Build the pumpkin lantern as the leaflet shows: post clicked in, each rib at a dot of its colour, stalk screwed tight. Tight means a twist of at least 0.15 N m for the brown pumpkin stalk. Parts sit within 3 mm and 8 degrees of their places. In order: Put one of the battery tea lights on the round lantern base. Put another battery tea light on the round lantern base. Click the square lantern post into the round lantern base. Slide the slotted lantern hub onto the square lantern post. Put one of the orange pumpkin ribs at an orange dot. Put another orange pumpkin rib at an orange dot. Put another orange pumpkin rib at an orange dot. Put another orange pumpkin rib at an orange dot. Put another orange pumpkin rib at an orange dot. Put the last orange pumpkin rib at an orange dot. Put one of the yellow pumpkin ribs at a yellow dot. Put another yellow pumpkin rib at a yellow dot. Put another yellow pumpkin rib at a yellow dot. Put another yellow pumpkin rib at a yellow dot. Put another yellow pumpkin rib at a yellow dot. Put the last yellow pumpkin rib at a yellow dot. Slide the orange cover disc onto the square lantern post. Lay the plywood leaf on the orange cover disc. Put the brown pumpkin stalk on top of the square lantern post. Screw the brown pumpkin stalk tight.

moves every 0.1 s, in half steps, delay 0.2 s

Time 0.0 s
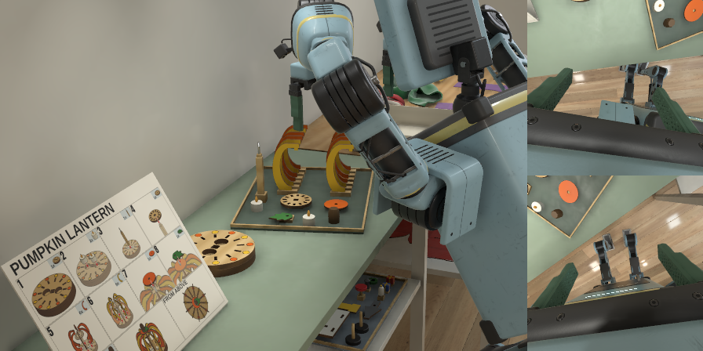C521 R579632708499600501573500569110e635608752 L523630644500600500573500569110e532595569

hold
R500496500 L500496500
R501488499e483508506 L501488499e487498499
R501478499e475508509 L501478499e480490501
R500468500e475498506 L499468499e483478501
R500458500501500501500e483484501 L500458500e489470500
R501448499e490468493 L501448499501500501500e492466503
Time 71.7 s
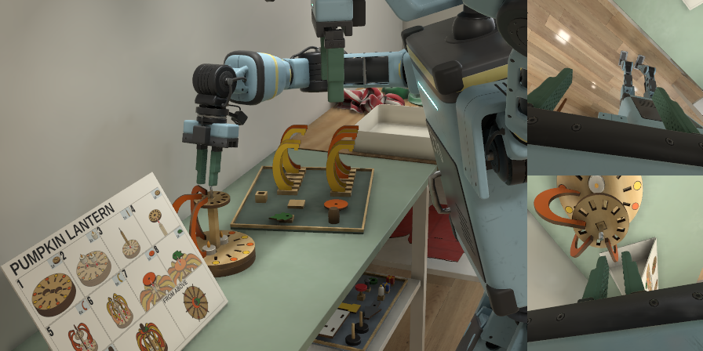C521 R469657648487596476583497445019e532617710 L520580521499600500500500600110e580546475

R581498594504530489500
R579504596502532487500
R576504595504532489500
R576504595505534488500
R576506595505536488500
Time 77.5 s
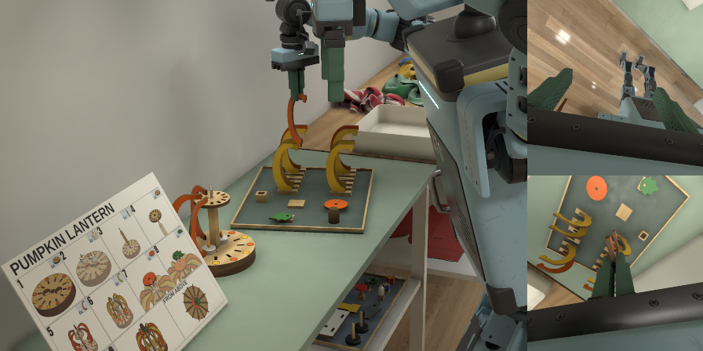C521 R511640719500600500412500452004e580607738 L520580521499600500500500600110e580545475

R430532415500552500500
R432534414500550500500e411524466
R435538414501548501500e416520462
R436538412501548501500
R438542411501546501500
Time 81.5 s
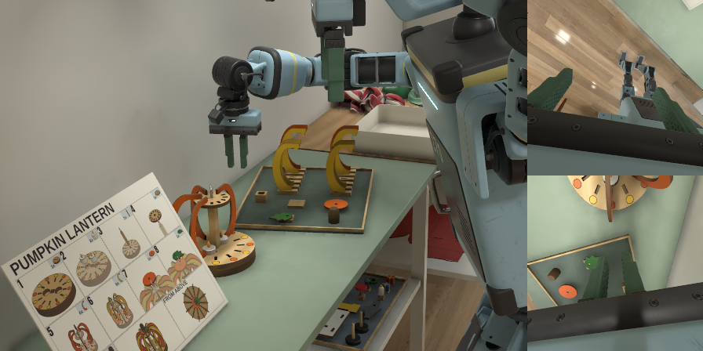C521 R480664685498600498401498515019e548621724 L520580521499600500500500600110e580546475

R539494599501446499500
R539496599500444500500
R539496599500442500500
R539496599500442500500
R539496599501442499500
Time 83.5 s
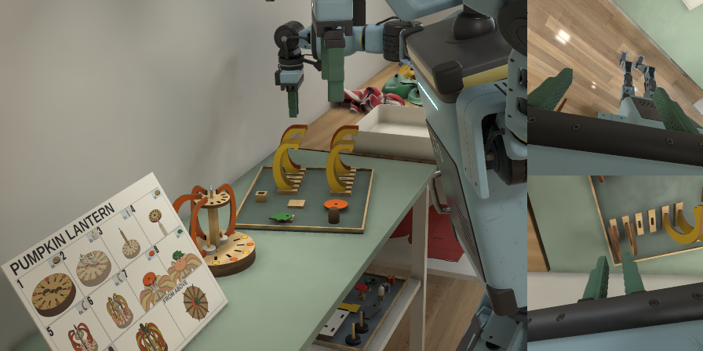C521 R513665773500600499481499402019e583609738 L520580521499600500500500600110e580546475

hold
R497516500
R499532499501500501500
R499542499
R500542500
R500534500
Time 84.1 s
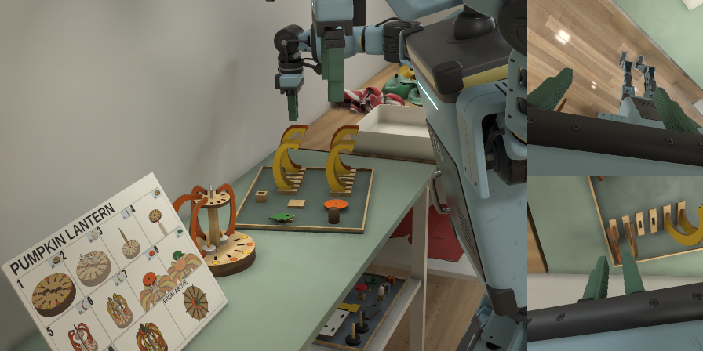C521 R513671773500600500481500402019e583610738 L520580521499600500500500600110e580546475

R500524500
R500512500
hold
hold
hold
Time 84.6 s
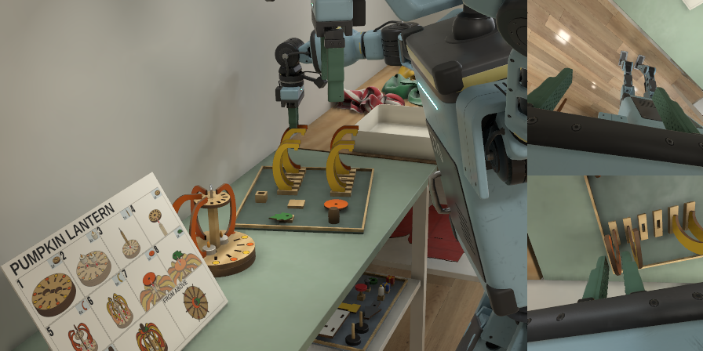C521 R513676773499600500481500402019e582611738 L520580521499600500500500600110e580546475

hold
R500500500500500500481
hold
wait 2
R500492500
R500476500
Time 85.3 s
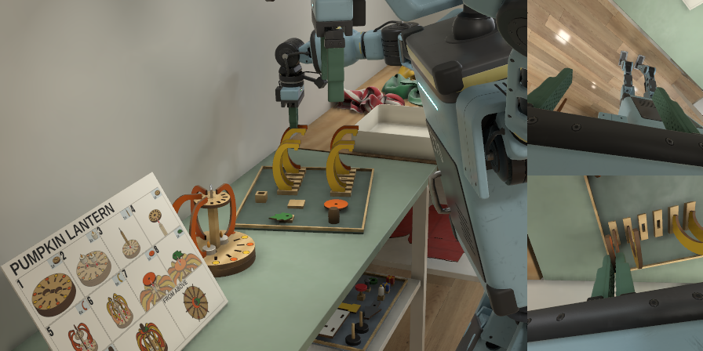C521 R513676773500600500481500402004e582611738 L520580521499600500500500600110e580546475

R500452500
R500426500
R499404499500498500500
R500388500501496499500
R499386496500490497500
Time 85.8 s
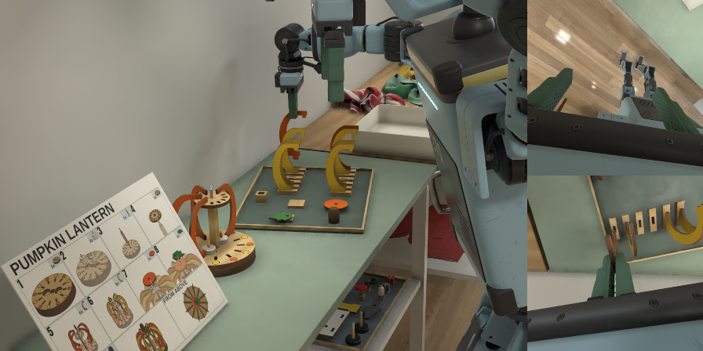C521 R513661773499600500481500402004e583609738 L520580521499600500500500600110e580546475

R495394488499482499500e479486497
R489416467499472499500
R483434438500466500500
R476460412500462500500
R472484399499458499500
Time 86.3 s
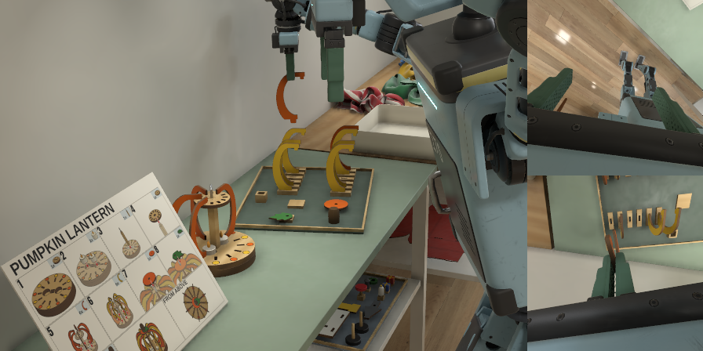C521 R511634763500600501504501400004e579606738 L520580521499600500500500600110e580546475

R470500393499454499500
R468510392497452500500
R470516393497450500500
R470520396497448500500
R468522397497446500500
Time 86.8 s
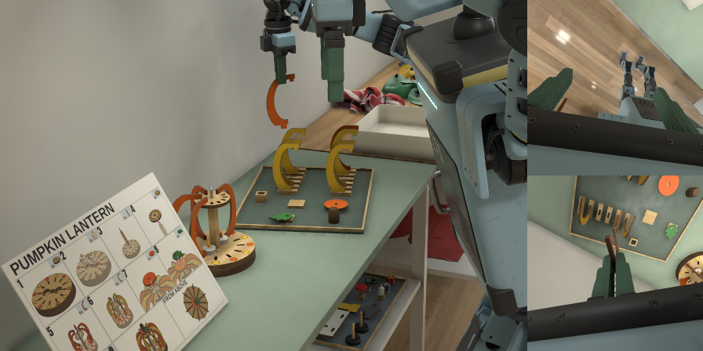C521 R504634738500600501542501409004e577607737 L520580521499600500500500600110e579546475

R469524399497446500500
R471526400500446500500
R469526402500446500500
R471526403499446499500
R471528403497444500500
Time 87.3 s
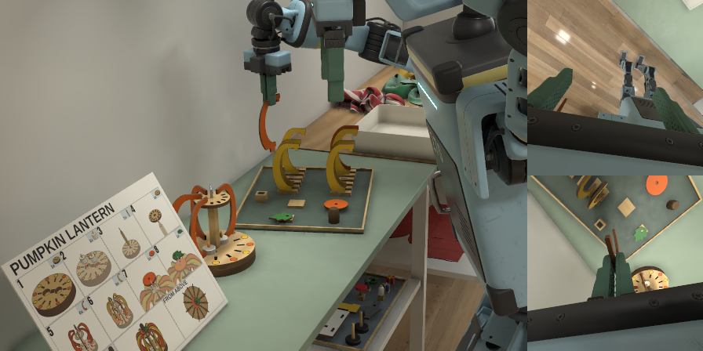C521 R496640710500600501581501442004e566611734 L520580521499600500500500600110e580546475

R469530402497444500500e444514472
R469530402499446501500
R468530403500448500500
R468534403499448499500e439506461
R466532402497450500500e439502458
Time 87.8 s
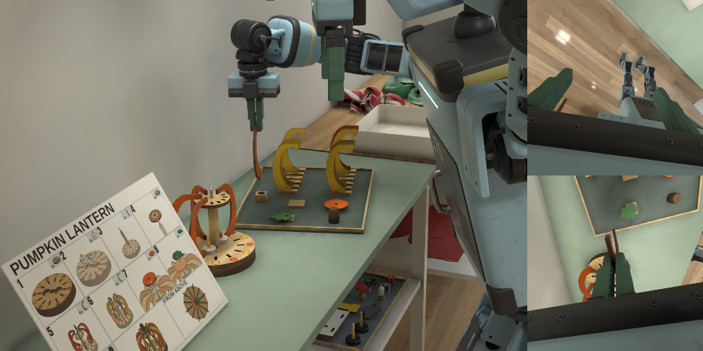C521 R487649681500600500600500494004e550616726 L520580521499600500500500600110e580545475

R466530402499452501500e438510451
R468536400500454500500
R467534399499456501500
R468536400499460501500
R468536406499466501500
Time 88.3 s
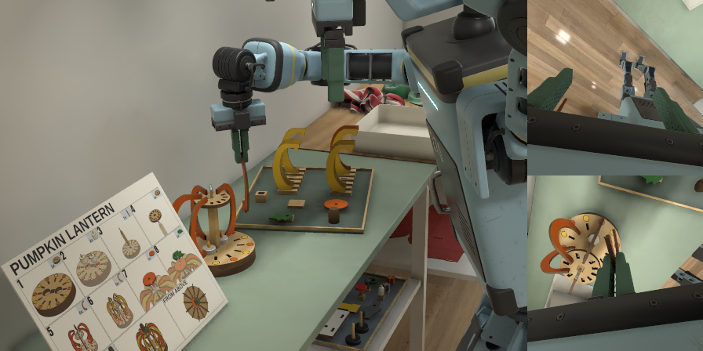C521 R480657656500600500594500534004e533619711 L520580521499600500500500600110e580546475

R470534417500472500500
R474530432500478500500
R482526455499486501500
R490526485
R494520502
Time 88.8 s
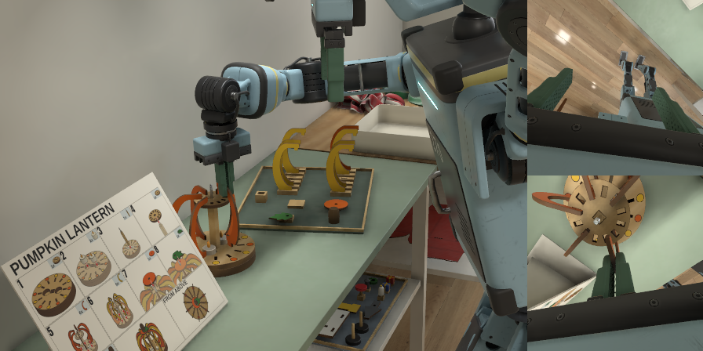C521 R473666636500600500583500555004e522623695 L520580521499600500500500600110e580546475

hold
R499502501
hold
hold
R503502500501500501500
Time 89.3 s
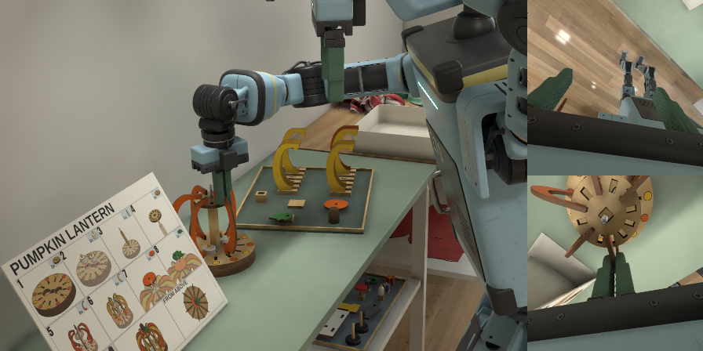C521 R472669636500600499583501555004e523624695 L520580521499600500500500600110e580546475

R506504498
R504506499
R501508499
R500510500
R500512500
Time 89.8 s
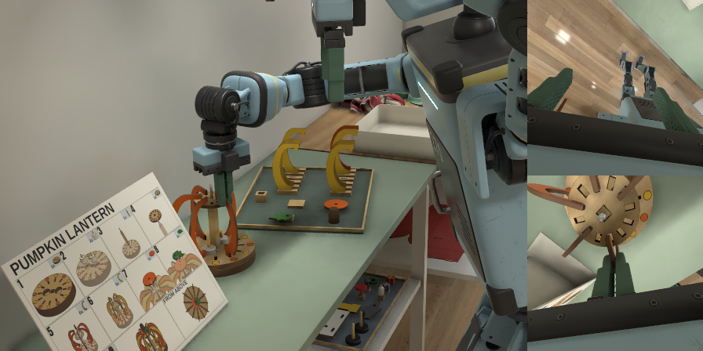C521 R472670636499600500583501555004e523624695 L520580521499600500500500600110e580546475

R500512500
R500508500
R500506500
hold
hold
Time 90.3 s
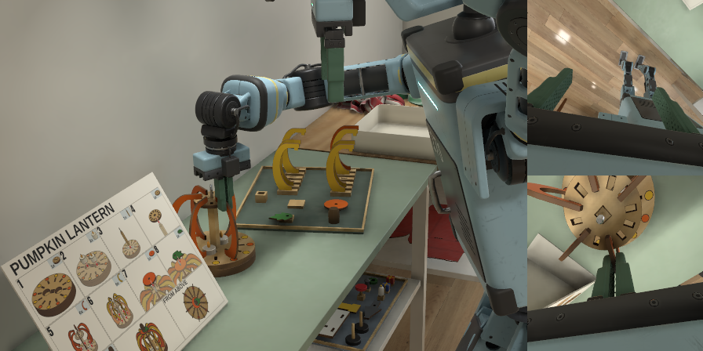C521 R472672636499600500583501555004e523625695 L520580521499600500500500600110e580546475

R500500500500500500515
hold
hold
R500500500
R500490500
R500472500
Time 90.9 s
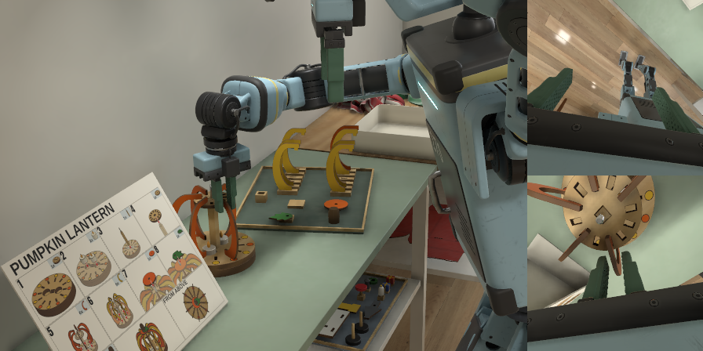C521 R472672636499600500583501555019e523625695 L520580521499600500500500600110e580546475

R506464510500502500500
R518470529500508500500
R535482555500518500500
R549488577500528500500
R558492590500534500500
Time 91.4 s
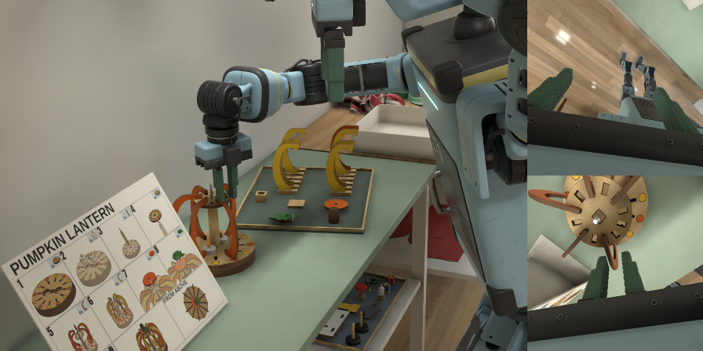C521 R476665642499600500587501550019e526623702 L520580521499600500500500600110e580546475

R561492593500540500500
R558494593501546499500
R557496591500548497500
R555494590499550499500
R557494589500552500500
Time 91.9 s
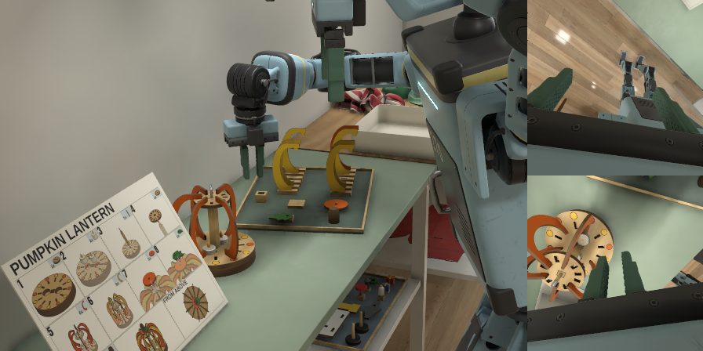C521 R490664665499600501598501518019e546621722 L520580521499600500500500600110e580546475

R557496589501554499500
R554496588501554499500
R553496587500556500500
R553496587500556500500
R553496587501556499500
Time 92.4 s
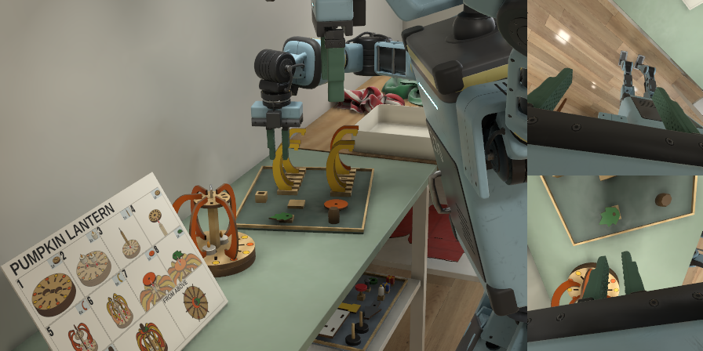C521 R506663692499600500593501463019e571614735 L520580521499600500500500600110e580546475

R551496588501556499500
R553496587500556500500
R553496587500556500500
R553498587500556500500
R551498591500554500500e570474494
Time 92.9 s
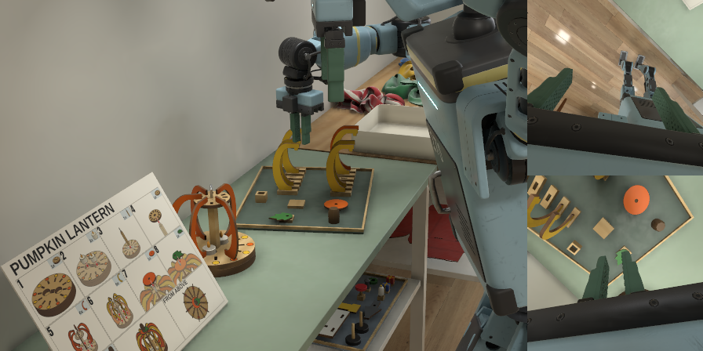C521 R519662713499600500565501424019e594603739 L520580521499600500500500600110e580546475

R551496591501552499500e563480493
R551496591501552499500
R555500593501550499500
R555498596500546500500
R554498594500542500500
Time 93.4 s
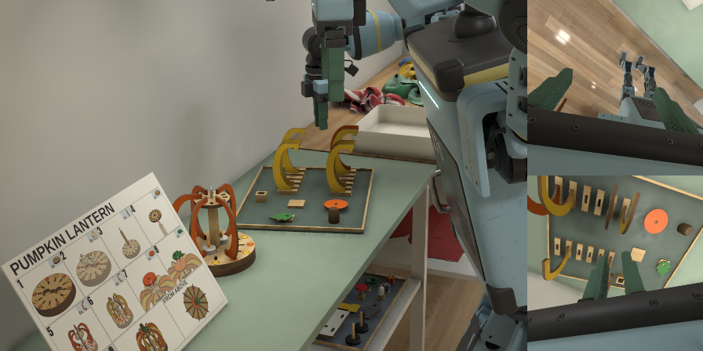C521 R532661738500600500521500402019e611596737 L520580521499600500500500600110e580545475

R550500590500536500500
R543502579501530499500
R535504567503522500500e510502496
R524512545501514501500
R513520523
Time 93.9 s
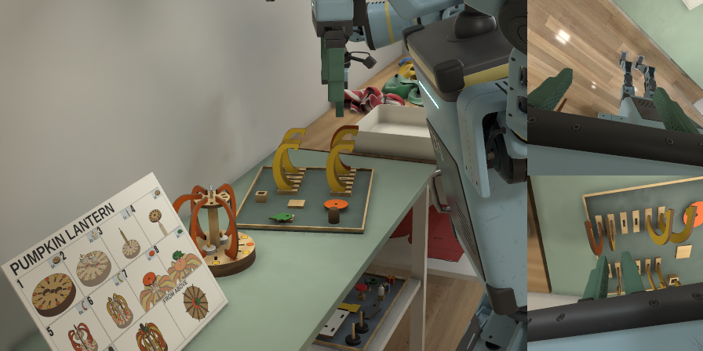C521 R545662762501600500486500401019e617593735 L520580521499600500500500600110e580546475

R504518507501502499500
hold
R499502499500500500500
hold
hold
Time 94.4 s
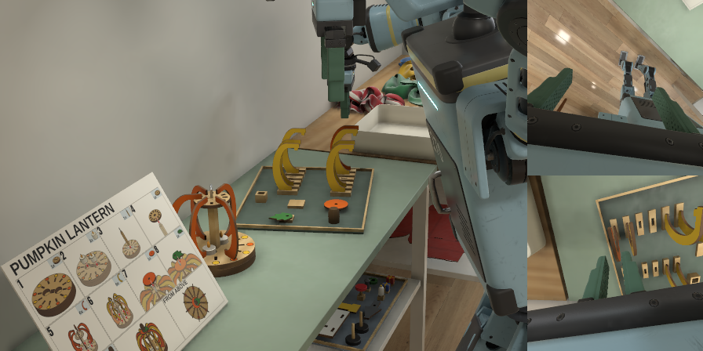C521 R548665766500600500482500402019e617594735 L520580521499600500500500600110e580546475

R500516500
R500532500
R500542500499502501500
R500542500
R500534500
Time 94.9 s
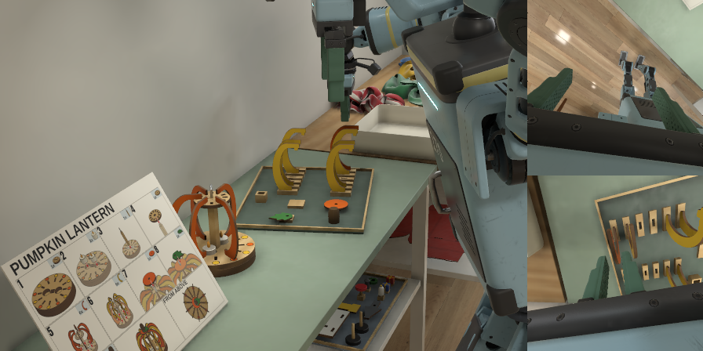C521 R548670766500600500481500402019e616595735 L520580521499600500500500600110e580546475

R500524500
R501512501
hold
hold
hold
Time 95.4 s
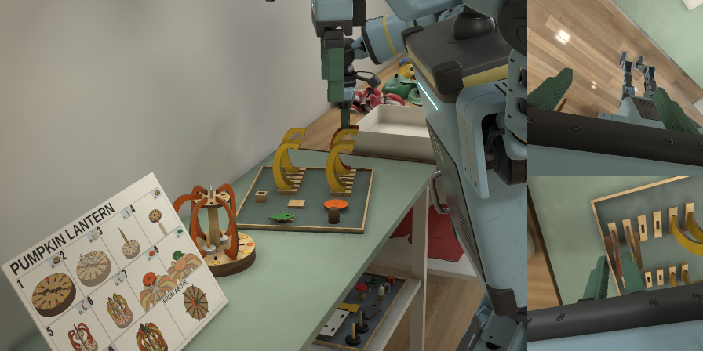C521 R548676767500600499481499402019e614595736 L520580521499600500500500600110e580546475

R499500499500500500481
hold
hold
hold
hold
hold
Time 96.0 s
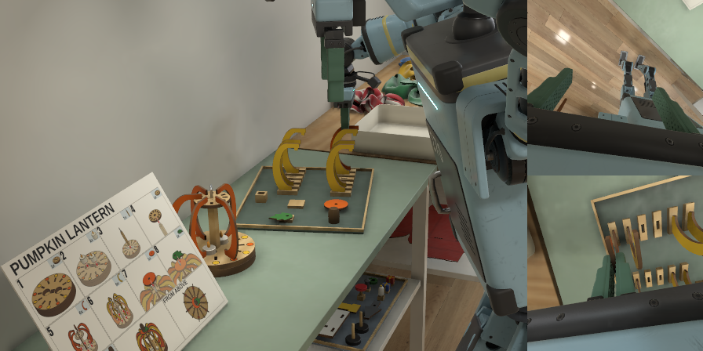C521 R548676766500600499481499402004e614595736 L520580521499600500500500600110e580546475

R500492500
R500476500
R500452500
R500424500e519494494
R500402500500496500500e517494495
R499388501500490500500e510490496
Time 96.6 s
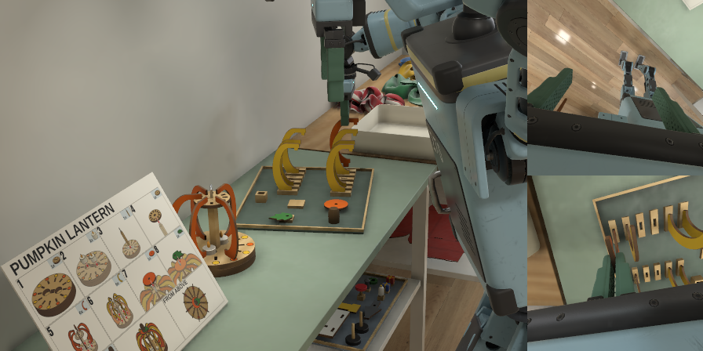C521 R548666766499600499481499402004e617594735 L520580521499600500500500600110e580546475

R499392501499482499500e503490497
R500408500499474499500e497496500
R491430490500470500500
R476452473500466500500
R460472452500458500500
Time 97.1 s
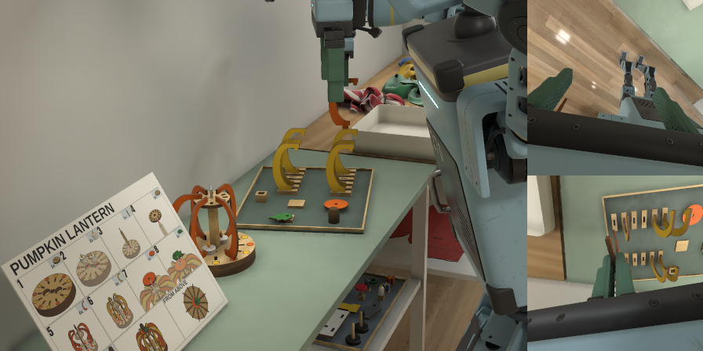C521 R546639765499600500502500400004e618592734 L520580521499600500500500600110e580545475

R446488433500450500500
R438500421499442499500
R438506418499438499500
R443508420500434500500
R444510421499432501500
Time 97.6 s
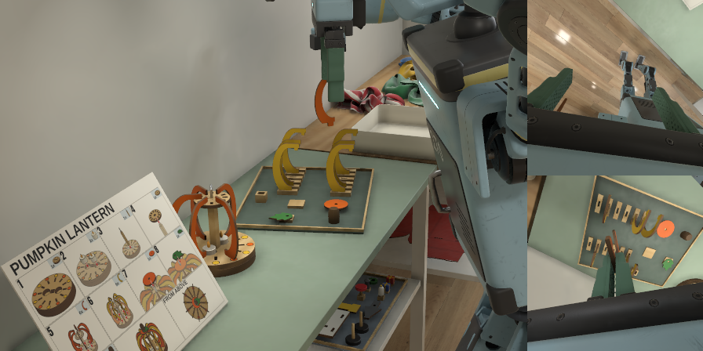C521 R532637746500600500551500414004e609595737 L520580521499600500500500600110e580545475

R444512421499432501500
R447514422500430500500
R448514423499430499500
R450516422497430500500
R451516423499428501500
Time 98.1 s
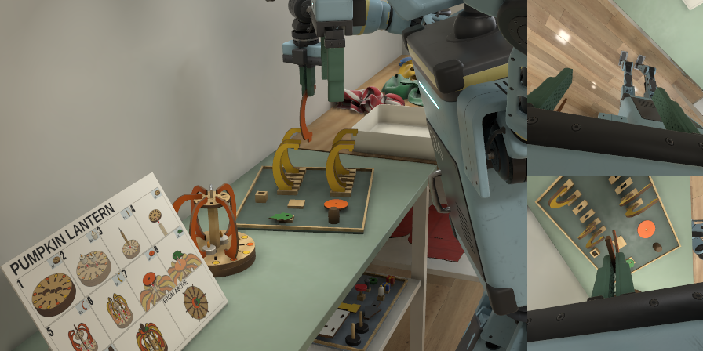C521 R519640726500600500591500457004e594601739 L520580521499600500500500600110e580545475

R452518422500428500500
R452518422500428500500
R452520422499428499500e426530485
R454520421499428499500
R455520419499430501500
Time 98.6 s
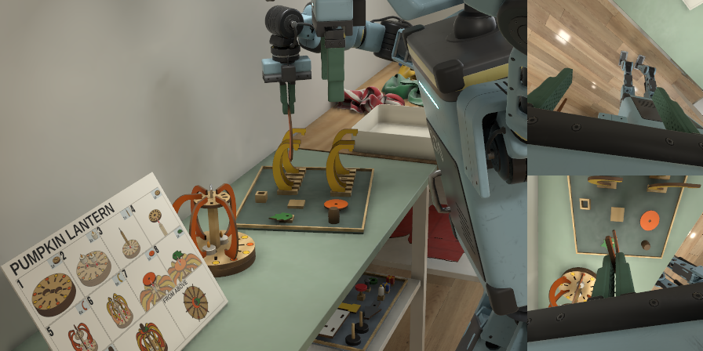C521 R506644705500600500597500524004e574611737 L520580521499600500500500600110e580545475

R455522419499432501500
R455526419499432501500
R456526416500432500500e427514463
R457528415500434500500e429508459
R456528414499436501500e431510455
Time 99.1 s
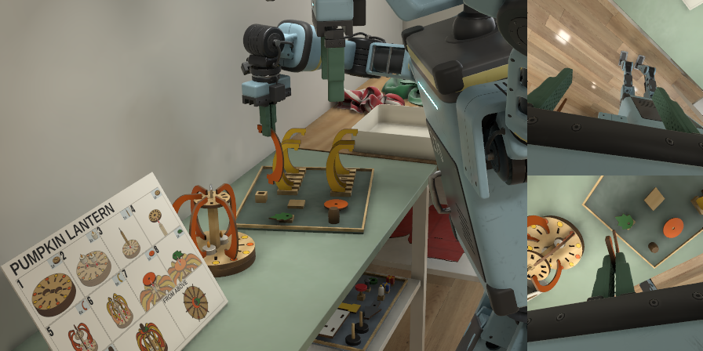C521 R495651682500600500562500578004e554617728 L520580521499600500500500600110e580546475

R457532412497438500500e432504450
R457534412499444499500e434504446
R459534414500450500500
R465540421499458501500
R471540437499466501500
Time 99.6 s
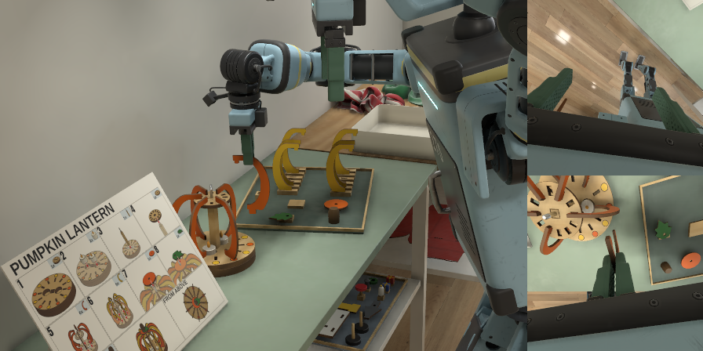C521 R482660656500600500508500600004e536620714 L520580521499600500500500600110e580546475

R478536460499478501500
R483532483500490500500
R487524498500496500500
hold
R500502500
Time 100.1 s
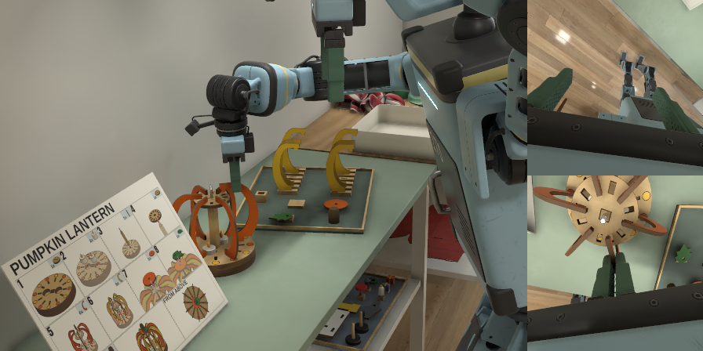C521 R477668649500600500494500600004e530624706 L520580521499600500500500600110e580546475

hold
hold
R506500500501500501500
R508500501503500503500
hold
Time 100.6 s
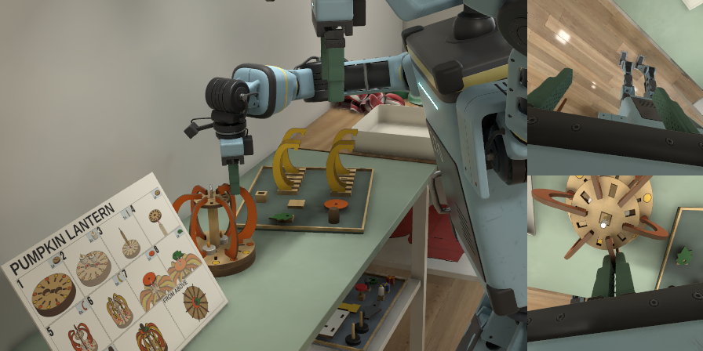C521 R478668649500600500493500600004e530624706 L520580521499600500500500600110e580546475

R503498500
hold
R500500500
hold
R500504500499500501500
R500506500
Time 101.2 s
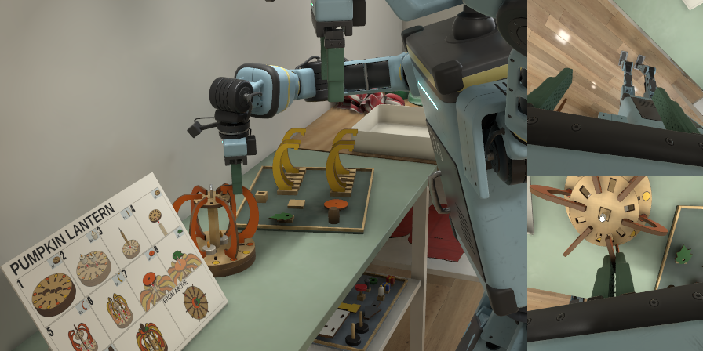C521 R479668649499600501493499600004e530624707 L520580521499600500500500600110e580546475

R500508500
R500508500
R500510500
R500510500
R500510500
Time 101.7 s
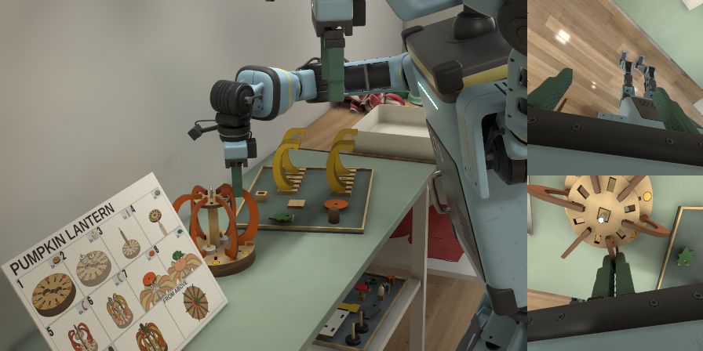C521 R479671649498600500493500600004e531625707 L520580521499600500500500600110e580546475

R500510500
hold
hold
hold
hold
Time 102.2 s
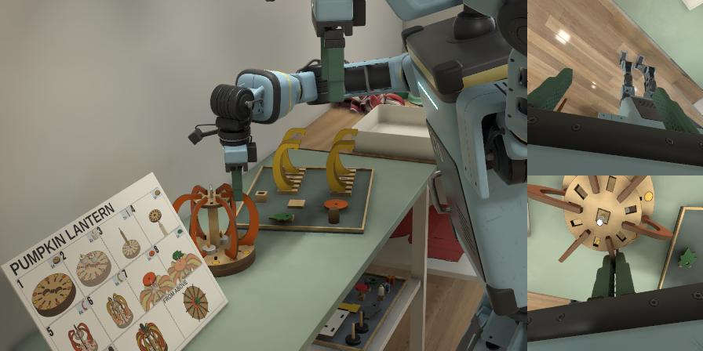C521 R479672649498600500493500600004e531626707 L520580521499600500500500600110e580546475

R500502500500500500515
hold
R500500500
hold
R500488500
R500472500
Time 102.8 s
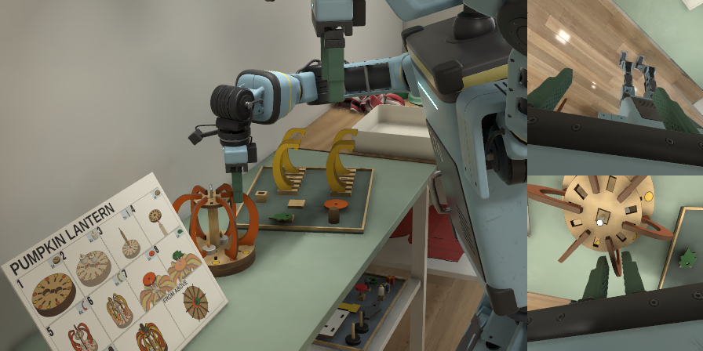C521 R479672649498600500493500600019e531626707 L520580521499600500500500600110e580546475

R505464512
R514470531500502500500
R526480560500504500500
R537486587500506500500
R542492605500508500500
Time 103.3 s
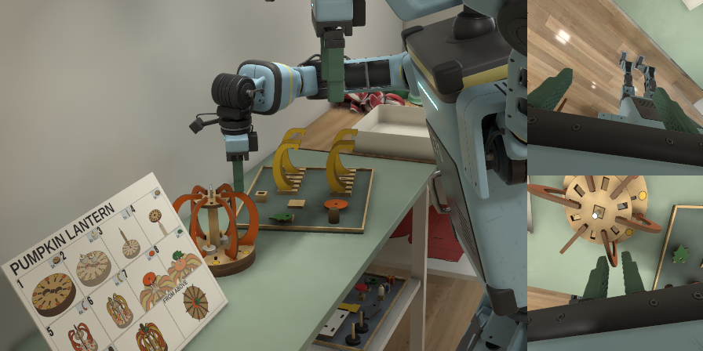C521 R481665656498600500495499600019e535622712 L520580521499600500500500600110e580546475

R543492612499510499500
R541494613500512497500
R540494614501512499500
R538494613501512499500
R540494614500512497500
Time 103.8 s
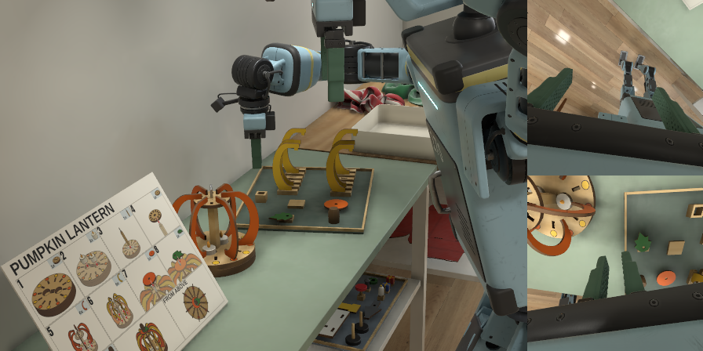C521 R491664683498600500503500600019e557618729 L520580521499600500500500600110e580546475

R537494614499512499500
R532494615500512500500
R531494614501512499500
R529494608500508500500
R525498595500506500500
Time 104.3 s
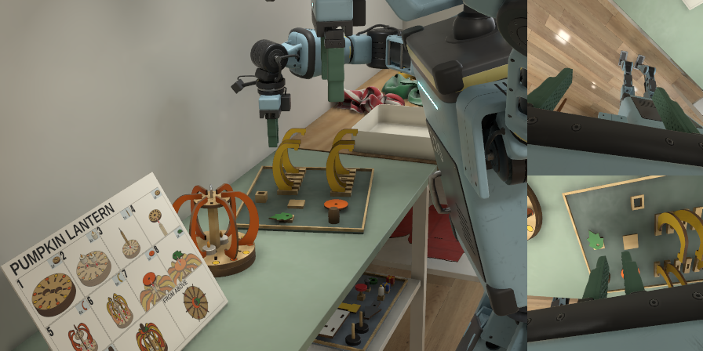C521 R501662717500600500515500599019e577611737 L520580521499600500500500600110e580546475

R519502576501506499500
R511508552
R505518527
R502518511500500500500
R500510503
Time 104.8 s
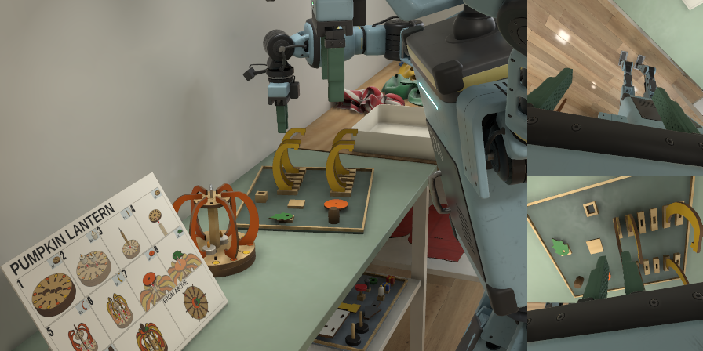C521 R505663735500600500519500598019e583609738 L520580521499600500500500600110e580546475

hold
hold
hold
R503514497
R504530496
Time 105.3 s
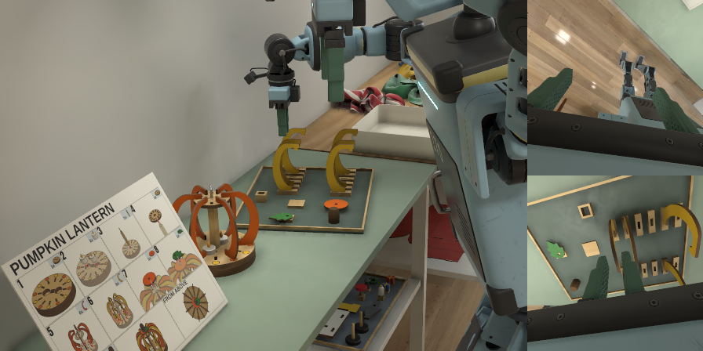C521 R505665735500600500519500598019e583609738 L520580521499600500500500600110e580546475

R504540496
R503542497
R501534499
R500524500500500503500
R500512500
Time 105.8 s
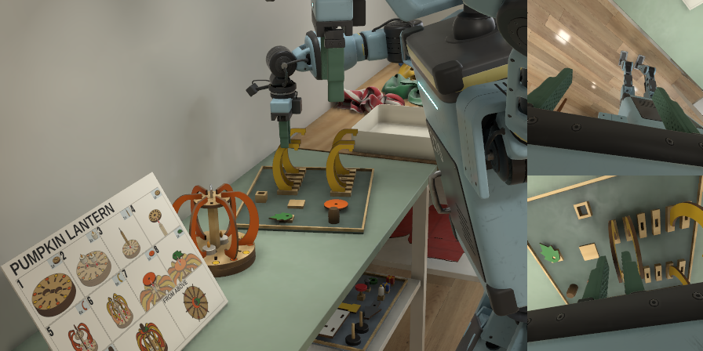C521 R506674735500600500519500598019e584610738 L520580521499600500500500600110e580546475

R501504501500500500500
R500500500
hold
R500500500500500500481
hold
hold
